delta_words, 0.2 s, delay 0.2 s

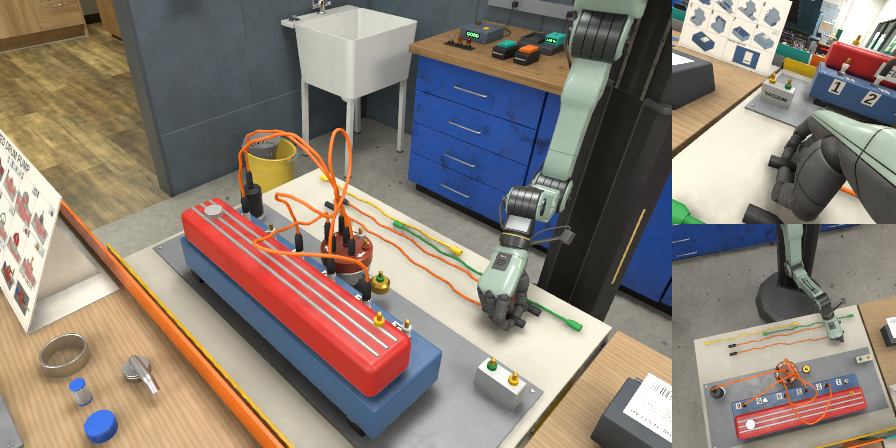R 375 812 742, 22 94 -25, -75 0 -66, 1, tips 22 41 128, 26 70 131, 8 53 81, -14 49 72. Base. Camera 1618, 0 59 81, 100 1 0

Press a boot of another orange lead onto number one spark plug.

R left 22 up 70 near 8 tipaway 2 ccw 7 tipleft 10 close 1t503516493i502484491m500501495r500502495 B500500500
